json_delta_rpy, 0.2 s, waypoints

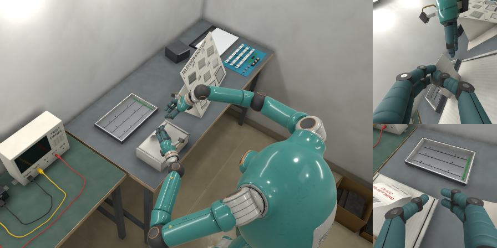R 653 -12 134, 51 38 -77, 59 -81 0, 23, tips 0 -21 145, 12 20 146, -12 20 146. L 575 103 168, 88 -47 -2, -28 -49 -82, 0, tips 0 5 144, 12 -5 146, -12 -5 146. Base. Camera -120 807 1386, 40 -51 -76, -71 -70 9

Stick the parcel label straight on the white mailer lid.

{"right": {"position": {"x": 0.0, "y": 0.0, "z": -0.1}, "thumb": {"thumb_x": 0.0, "thumb_y": -0.3, "thumb_z": 0.1}, "index": {"index_x": 0.0, "index_y": 0.3, "index_z": 0.1}, "middle": {"middle_x": 0.0, "middle_y": 0.3, "middle_z": 0.1}}, "left": {"position": {"x": -12.7, "y": -1.5, "z": -6.0}, "thumb": {"thumb_x": 0.0, "thumb_y": -2.2, "thumb_z": -0.8}, "index": {"index_x": 0.0, "index_y": 1.5, "index_z": -0.4}, "middle": {"middle_x": 0.0, "middle_y": 3.0, "middle_z": -1.0}}, "base": {"forward": 0.2, "left": -0.1, "turn_left": 0.0}}
